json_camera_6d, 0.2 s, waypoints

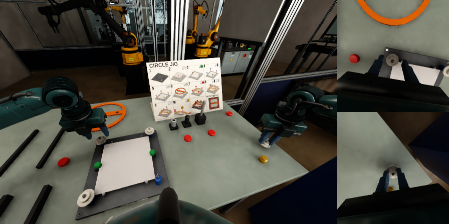R 406 121 465, 0 79 62, 96 16 -21, 23. L -272 87 434, -6 64 76, 97 -14 20, 51. Base. Head 0 38. Camera 1264, 0 -79 -61
{"right": {"position": [0.406, 0.121, 0.465], "rotation": [0.264, -0.597, 0.757, 0.964, 0.160, -0.210], "gripper": 0.023}, "left": {"position": [-0.272, 0.087, 0.434], "rotation": [-0.238, -0.752, 0.615, 0.969, -0.143, 0.201], "gripper": 0.051}, "base": [0.000, 0.000, 0.000], "head": [0.002, 0.662]}

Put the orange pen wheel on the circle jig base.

{"right": {"position": [0.374, 0.112, 0.445], "rotation": [0.263, -0.595, 0.759, 0.965, 0.157, -0.211], "gripper": 0.001}, "left": {"position": [-0.285, 0.063, 0.448], "rotation": [-0.046, -0.754, 0.656, 0.998, -0.011, 0.057], "gripper": 0.051}, "base": [0.000, 0.000, 0.001], "head": [0.002, 0.662]}
